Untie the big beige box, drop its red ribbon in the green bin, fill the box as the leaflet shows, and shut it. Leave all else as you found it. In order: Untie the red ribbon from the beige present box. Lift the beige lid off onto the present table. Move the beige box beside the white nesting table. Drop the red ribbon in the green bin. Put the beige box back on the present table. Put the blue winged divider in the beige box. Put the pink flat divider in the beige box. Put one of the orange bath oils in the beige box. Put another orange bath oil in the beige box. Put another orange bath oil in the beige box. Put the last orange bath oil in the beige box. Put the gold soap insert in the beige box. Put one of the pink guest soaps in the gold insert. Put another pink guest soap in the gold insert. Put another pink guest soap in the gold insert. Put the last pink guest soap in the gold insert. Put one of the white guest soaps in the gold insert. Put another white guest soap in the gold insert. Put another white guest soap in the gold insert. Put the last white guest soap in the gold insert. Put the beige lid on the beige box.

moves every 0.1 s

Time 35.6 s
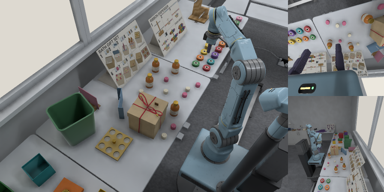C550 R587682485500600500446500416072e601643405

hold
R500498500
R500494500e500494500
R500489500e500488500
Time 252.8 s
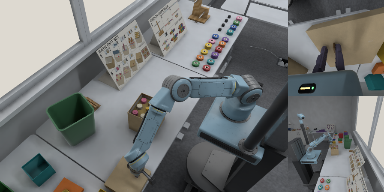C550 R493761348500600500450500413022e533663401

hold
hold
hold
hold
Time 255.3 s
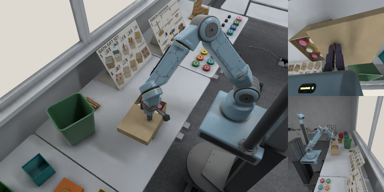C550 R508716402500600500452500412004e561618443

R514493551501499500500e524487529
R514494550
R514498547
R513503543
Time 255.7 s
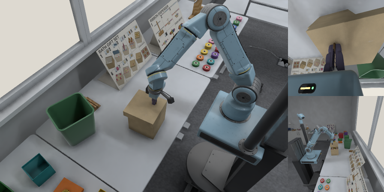C550 R513714421500600500453500412004e572613454

R507509527
R502513510
R500511501500499500500
R500504500
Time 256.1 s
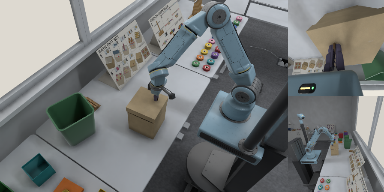C550 R516718431500600500453500412004e572614458

hold
hold
R500500500
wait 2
R500503500
R500505500499501500500
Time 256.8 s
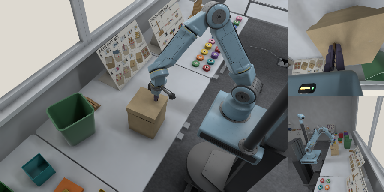C550 R516719431500600500453500412004e572614458

R500507500
R500508500
R500507499
R500506500
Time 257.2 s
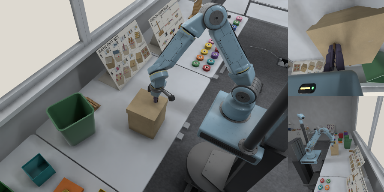C550 R516722431500600499452499412004e570615458

hold
hold
hold
R500505500
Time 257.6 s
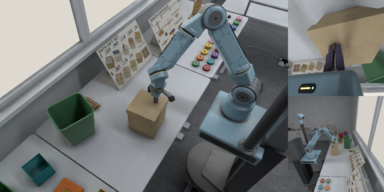C550 R516723431500600499452499412004e569616458

R500510500
R500512499
R500511499
R500509500
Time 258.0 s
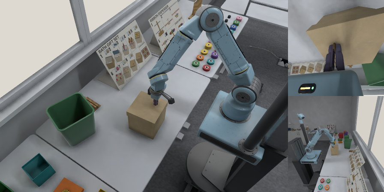C550 R516727431500600499452499412004e567618458

R500506500e495505503
R500503500
hold
hold
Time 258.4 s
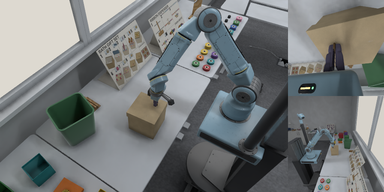C550 R516729431500600499452499412004e565619459

R500501500500500499511
hold
R500500500
hold
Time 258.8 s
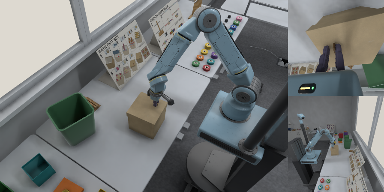C550 R516730431501600499452500412017e565619459

R500499500
R499494498
R499485497500500500540
R503472498500500500540
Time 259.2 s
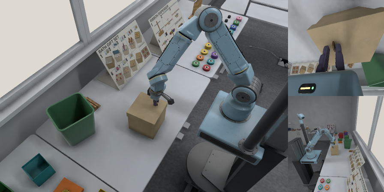C550 R516728430501600499452500412017e567618459

R510461499500500500540
R521459500500500500540
R529465500500500500531
R525475500
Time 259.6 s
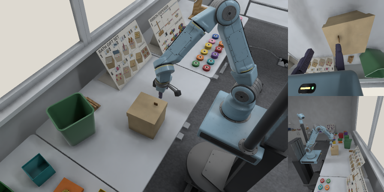C550 R524710430500600499452500412070e582607455

R516484500
R507493500
hold
hold
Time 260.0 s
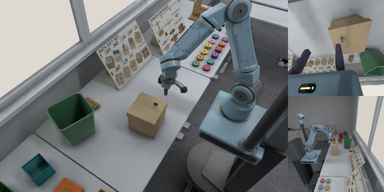C550 R528706430500600499452500412072e588604453

hold
hold
hold
hold
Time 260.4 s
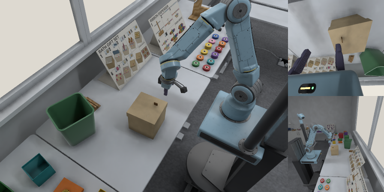C550 R528706430501600499452500412072e588604453

hold
hold
hold
hold
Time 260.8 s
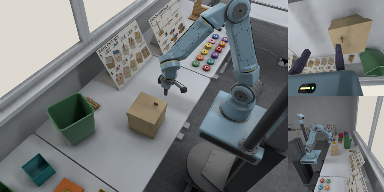C550 R528706430501600499452500412072e588604453

done
